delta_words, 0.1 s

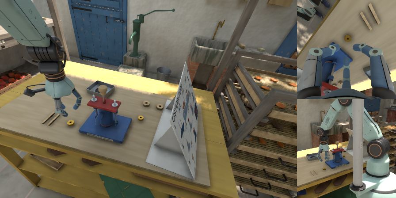R -291 435 420, 1 100 -1, -9 1 100, 39, tips 0 -28 147, 24 14 146, -24 14 146. Base. Camera 547, 7 63 77, 99 -11 0

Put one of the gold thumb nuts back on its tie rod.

R left 8 down 11 cw 2 tipleft 1 open 1t500500500i501500500m500500500 B500500500
